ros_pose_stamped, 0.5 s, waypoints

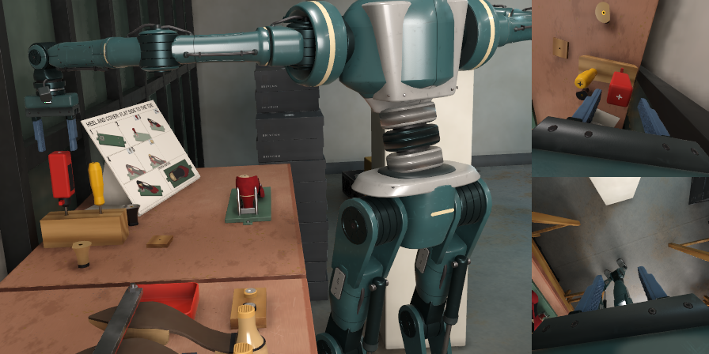R 328 -365 296, 1 0 -100, -44 -90 0, 60. L 365 729 242, 1 1 -100, 46 89 1, 65. Base. Camera -1145 884 503, 88 -40 -25, -43 -90 -5
right_pose: {position: {x: 0.3277, y: -0.3645, z: 0.2961}, orientation: {x: 0.975, y: -0.224, z: 0.004, w: 0.000}}
right_gripper: {position: 0.0602}
left_pose: {position: {x: 0.3648, y: 0.7291, z: 0.2418}, orientation: {x: 0.236, y: 0.972, z: 0.005, w: 0.007}}
left_gripper: {position: 0.0648}
base: {forward: 0.0000, left: 0.0000, turn_left: 0.000}

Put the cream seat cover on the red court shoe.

right_pose: {position: {x: 0.3278, y: -0.3644, z: 0.2962}, orientation: {x: 0.975, y: -0.224, z: 0.004, w: 0.000}}
left_pose: {position: {x: 0.3430, y: 0.6946, z: 0.2760}, orientation: {x: 0.305, y: 0.952, z: 0.005, w: 0.007}}
